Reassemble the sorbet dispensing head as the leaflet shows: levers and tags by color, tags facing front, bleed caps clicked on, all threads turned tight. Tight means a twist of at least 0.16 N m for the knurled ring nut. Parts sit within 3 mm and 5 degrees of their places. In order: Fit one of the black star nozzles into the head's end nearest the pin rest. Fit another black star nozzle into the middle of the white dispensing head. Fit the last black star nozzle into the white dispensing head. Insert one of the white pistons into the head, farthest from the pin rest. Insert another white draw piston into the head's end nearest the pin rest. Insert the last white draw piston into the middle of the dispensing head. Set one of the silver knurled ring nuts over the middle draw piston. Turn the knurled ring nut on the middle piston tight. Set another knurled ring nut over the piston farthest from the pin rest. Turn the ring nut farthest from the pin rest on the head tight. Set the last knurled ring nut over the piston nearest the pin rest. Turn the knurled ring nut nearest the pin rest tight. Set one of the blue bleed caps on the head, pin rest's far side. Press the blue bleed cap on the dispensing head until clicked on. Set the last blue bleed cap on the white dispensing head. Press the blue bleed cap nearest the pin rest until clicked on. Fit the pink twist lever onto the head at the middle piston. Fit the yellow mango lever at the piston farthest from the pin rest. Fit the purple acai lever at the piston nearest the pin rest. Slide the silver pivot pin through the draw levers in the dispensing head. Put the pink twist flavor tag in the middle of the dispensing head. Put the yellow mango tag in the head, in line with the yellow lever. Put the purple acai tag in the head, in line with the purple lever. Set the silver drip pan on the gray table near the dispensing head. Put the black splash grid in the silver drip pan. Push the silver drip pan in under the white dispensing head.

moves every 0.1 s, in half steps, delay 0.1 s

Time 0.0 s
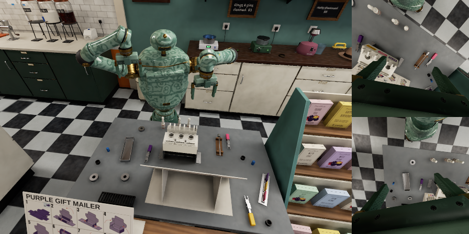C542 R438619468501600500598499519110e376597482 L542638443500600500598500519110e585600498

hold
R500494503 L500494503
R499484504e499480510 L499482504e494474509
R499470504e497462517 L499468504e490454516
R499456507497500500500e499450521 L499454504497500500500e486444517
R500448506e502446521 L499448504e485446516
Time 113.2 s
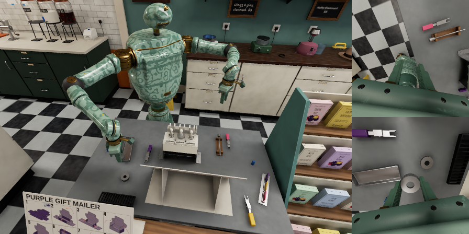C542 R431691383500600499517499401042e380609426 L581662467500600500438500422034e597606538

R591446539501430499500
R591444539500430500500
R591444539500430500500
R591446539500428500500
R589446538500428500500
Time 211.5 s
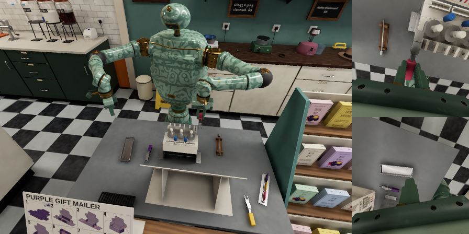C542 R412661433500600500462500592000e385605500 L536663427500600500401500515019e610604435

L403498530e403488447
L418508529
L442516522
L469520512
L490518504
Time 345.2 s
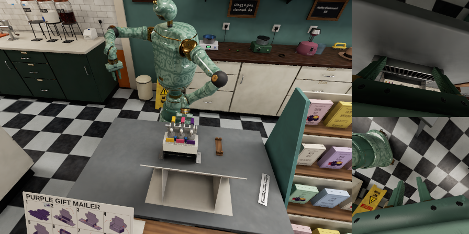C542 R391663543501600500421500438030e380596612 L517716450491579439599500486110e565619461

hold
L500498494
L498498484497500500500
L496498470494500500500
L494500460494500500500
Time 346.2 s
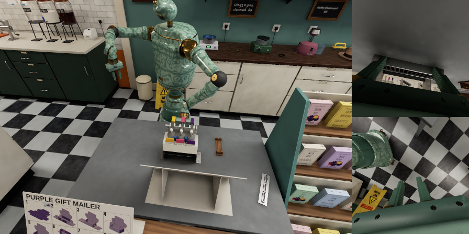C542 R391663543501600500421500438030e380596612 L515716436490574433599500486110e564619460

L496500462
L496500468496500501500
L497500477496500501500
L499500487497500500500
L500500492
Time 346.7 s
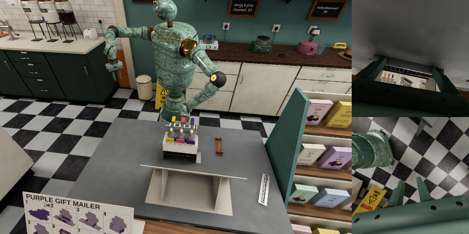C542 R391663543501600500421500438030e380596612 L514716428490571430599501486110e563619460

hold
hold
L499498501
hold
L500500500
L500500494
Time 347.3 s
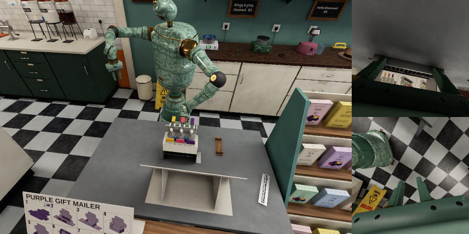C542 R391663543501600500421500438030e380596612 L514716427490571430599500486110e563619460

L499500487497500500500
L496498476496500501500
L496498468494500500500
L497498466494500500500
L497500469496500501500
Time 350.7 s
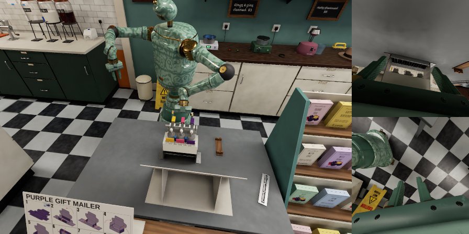C542 R391663543501600500421500438030e380596612 L513696445491577437599500486110e574610464

done
